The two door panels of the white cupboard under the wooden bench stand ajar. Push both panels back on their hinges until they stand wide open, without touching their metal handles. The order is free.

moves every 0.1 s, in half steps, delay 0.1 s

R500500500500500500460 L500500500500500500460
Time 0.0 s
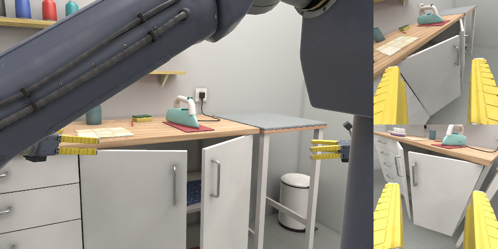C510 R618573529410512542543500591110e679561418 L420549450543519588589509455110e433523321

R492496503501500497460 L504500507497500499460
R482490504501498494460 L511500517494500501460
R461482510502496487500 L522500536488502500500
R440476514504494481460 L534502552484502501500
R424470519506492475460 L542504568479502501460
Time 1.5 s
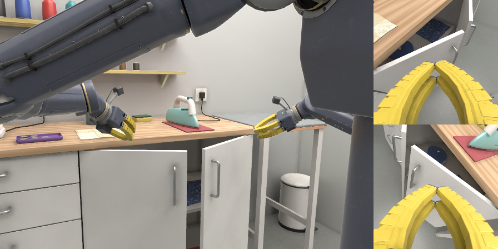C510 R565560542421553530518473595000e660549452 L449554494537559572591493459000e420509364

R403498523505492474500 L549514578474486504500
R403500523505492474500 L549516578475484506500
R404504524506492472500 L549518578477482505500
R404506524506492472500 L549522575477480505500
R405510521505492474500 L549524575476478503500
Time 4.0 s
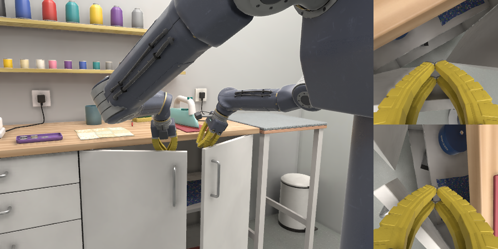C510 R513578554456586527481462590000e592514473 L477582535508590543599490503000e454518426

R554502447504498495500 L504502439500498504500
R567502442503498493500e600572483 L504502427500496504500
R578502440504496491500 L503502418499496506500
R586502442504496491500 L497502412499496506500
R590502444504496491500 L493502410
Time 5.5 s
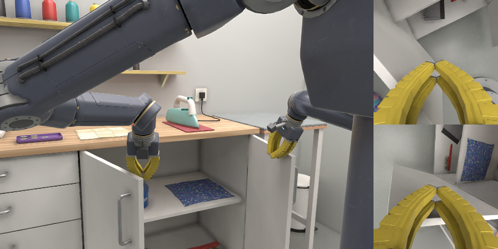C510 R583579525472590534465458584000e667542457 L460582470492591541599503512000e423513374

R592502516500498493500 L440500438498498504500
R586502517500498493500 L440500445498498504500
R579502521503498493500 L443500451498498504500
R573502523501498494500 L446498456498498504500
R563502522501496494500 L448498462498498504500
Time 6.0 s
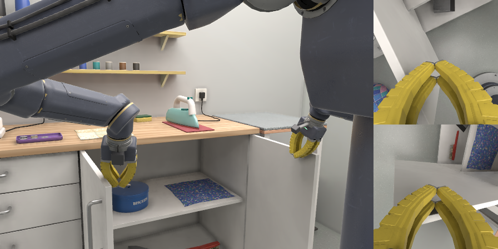C510 R606580530477591535461459582000e684537453 L445582454488591539599507514000e417502359

R553500521 L449498468
R545500519502498496500 L454500472498498501500
R540500520 L457500477499498503500
R534500517502500496500 L461500479499498503500
R530500514501500497500 L467500481498498501500
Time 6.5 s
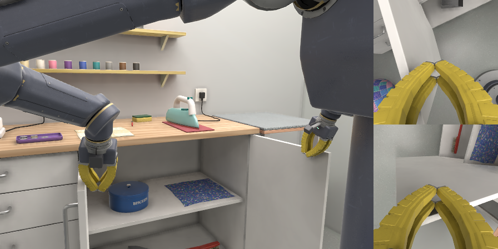C510 R619580535479591535458459581000e691533452 L433582447485591538598509516000e414494350

R525500513501498497500 L473500486498498501500
R520500513 L478500490
R514500508 L483498492
R510500505 L490500495
L494500499
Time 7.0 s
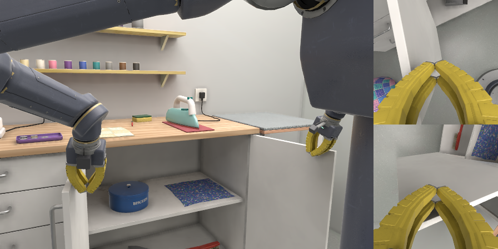C510 R625580538480591535456459580000e693531452 L426581444484591537598510517000e413490347

L497500499
hold
hold
R490488492 L513490502
R481476481502500499540 L525476503500500500540
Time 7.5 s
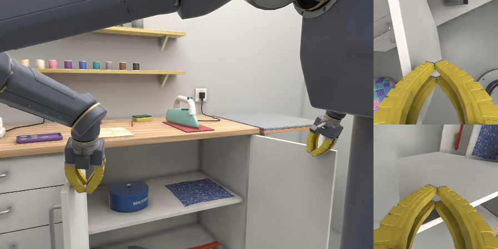C510 R625580538480591535456459580000e693531452 L426581443484591537598510517000e413490347

R474458469502500499540 L540458503500500500540
R470448462499500498540 L549446503500500500540
R467440459497500499540 L552440501500500500540
R469438458498500501540 L551438499500500500540
R474438458500500500540 L550440497500500500540
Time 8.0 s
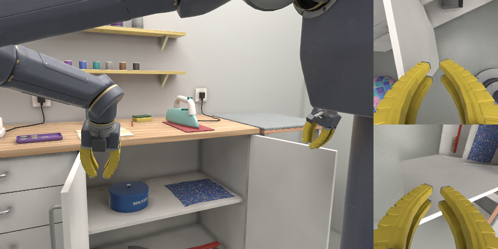C510 R617567529481591536456459580019e694529454 L438569444484591538598510517022e413487348

R477444460500500500540 L546444495498500501540
R481452465498498501540 L541452493498500501540
R486458471498498501540 L534460493500500500540
R491470478499500498540 L523472495499500498540
R494482487499500498530 L514482496
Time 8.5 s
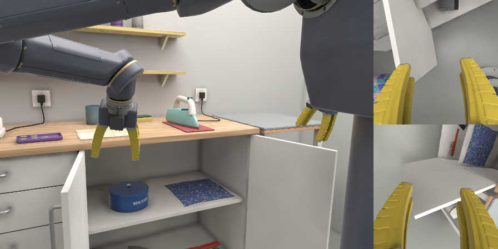C510 R613554520480591536456459580087e696523457 L448555442483591537598511517090e412486349

R499494494
L502498499
hold
hold
hold
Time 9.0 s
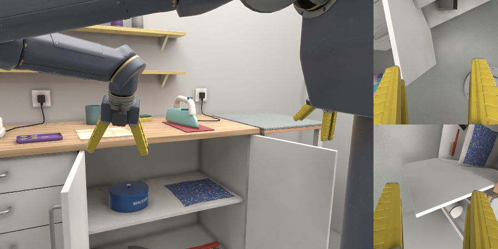C510 R612552518481591536456460580110e696522458 L449554442484592537598511517110e412485349

hold
hold
hold
hold
hold
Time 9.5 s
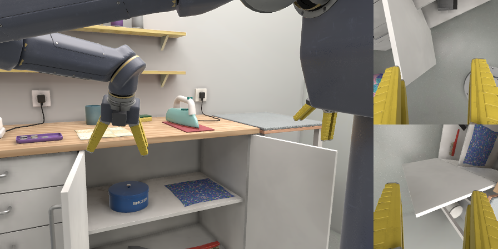C510 R612552518481591536456459580110e696522458 L449554442484592537598511517110e412485349

done
